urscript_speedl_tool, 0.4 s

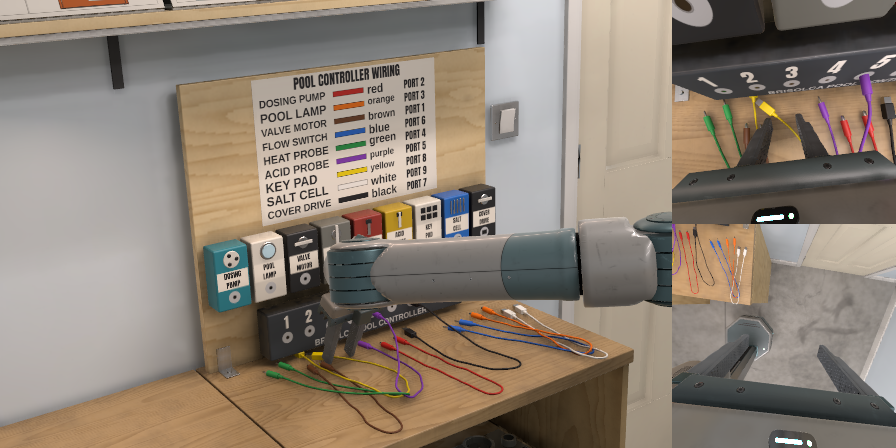R 765 223 1730, 0 100 0, 85 0 53, 128. L -35 766 1650, -24 91 35, 82 0 57, 44. Base. Camera 783, -2 29 96, 100 5 0

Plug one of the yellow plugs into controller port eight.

speedl(in_tool([0.000, 0.000, 0.000, 0.00, 0.00, 0.00]), a=5) # right
rq_move(0) # right
speedl(in_tool([0.035, -0.035, 0.017, 0.00, 0.00, 0.00]), a=5) # left
rq_move(168) # left
set_base([0.000, 0.000, 0.000])
